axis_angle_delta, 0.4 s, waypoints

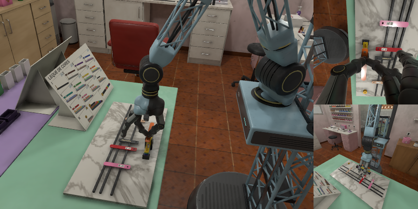R 541 174 120, 0 0 -100, 100 0 0, 0, tips 0 -11 175, 30 94 176, 0 7 178, -30 95 176. Camera 421 944 778, 10 -82 -56, -99 -15 5

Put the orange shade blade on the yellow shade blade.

position: 0.1 0.8 -1.1; rotation: 0.07 0.20 0.98 0.2; thumb: 0.0 1.8 -0.9; index: 0.0 0.0 0.0; middle: 0.0 -2.9 -1.7; ring: 0.0 0.0 0.0
